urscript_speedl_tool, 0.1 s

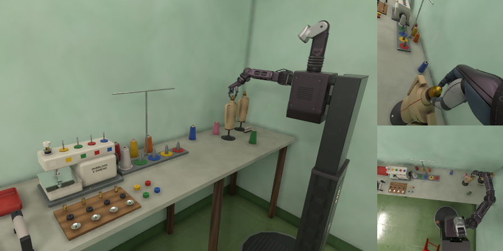R 333 305 1695, -1 100 -8, -100 -1 6, 11, tips 12 21 105, 13 53 105, 6 37 54, -9 36 48, -18 35 44. Base. Camera 625, 1 30 95, 100 -5 0

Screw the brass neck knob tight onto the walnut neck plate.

speedl(in_tool([-0.001, -0.010, 0.000, -0.03, 0.02, 1.18]), a=5)
rq_move(255)
set_thumb([-0.004, 0.013, -0.001])
set_index([0.000, -0.016, 0.000])
set_middle([0.000, 0.000, 0.000])
set_ring([0.000, 0.000, 0.000])
set_little([0.000, 0.000, 0.000])
set_base([0.000, 0.000, 0.00])
